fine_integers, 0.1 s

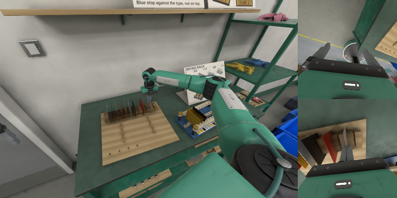R 680 -391 93, 0 0 -100, -22 -98 0, 0. L 553 288 263, 0 0 -100, 0 -100 0, 110. Base. Head -32 38. Camera 129 -46 623, 67 -41 -62, -53 -85 0
68025,-39106,9291,-31229,3399,-27,0,55301,28804,26348,31411,11,-31,11000,0,0,0,-5548,6667

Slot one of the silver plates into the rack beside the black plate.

68050,-39072,10475,-31239,3397,-47,0,55307,28810,26341,31409,10,-16,11000,0,-1,-2,-5540,6666
